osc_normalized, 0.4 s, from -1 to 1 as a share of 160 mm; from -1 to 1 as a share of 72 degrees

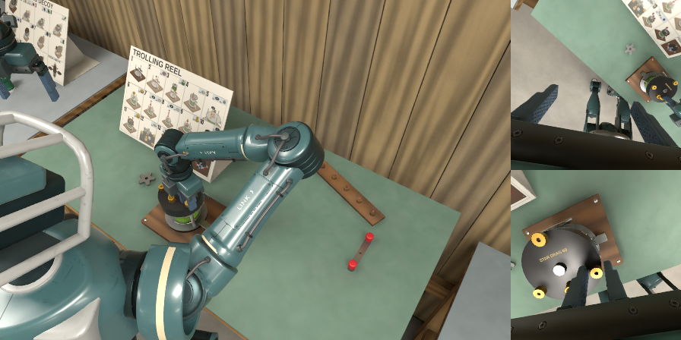R 357 -138 146, 0 -1 -100, -64 -77 1, 25. L 438 208 415, 0 0 -100, 0 -100 0, 110. Base. Camera -223 -403 990, 64 9 -77, 11 -99 -3

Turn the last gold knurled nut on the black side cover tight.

[-0.002, 0.000, 0.000, 0.002, 0.007, 0.710, 0.55, 0.000, 0.000, 0.000, 0.000, 0.000, 0.000, -1.00, 0.000, 0.000, 0.000]
